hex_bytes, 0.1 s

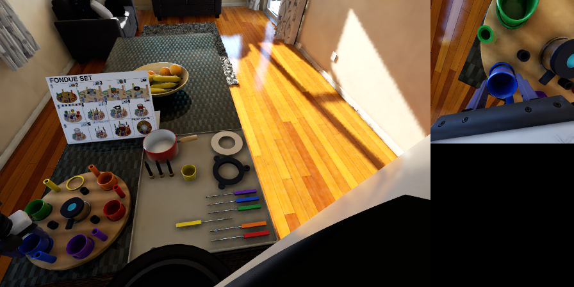R -548 638 155, 1 100 0, 61 0 79, 56. Base. Camera 1435, 0 76 65, 100 0 0

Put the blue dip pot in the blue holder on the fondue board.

8007FF83080080080096B800800800
